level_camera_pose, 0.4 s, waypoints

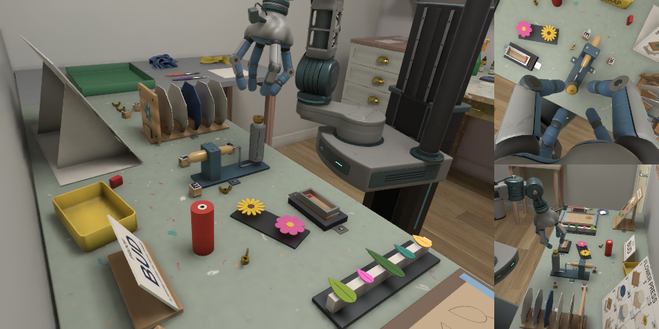R 35 204 760, -16 96 -22, -31 16 94, 60, tips 0 -40 157, 38 0 157, 0 38 157, -38 0 157. Camera 411, 2 48 88, 100 -4 0
R509551440484596478469516594060t500500500i500500500m500500500r500500500

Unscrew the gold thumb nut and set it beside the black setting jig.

R508551439482598488484509598067t500497501i505500501m500505501r495500501
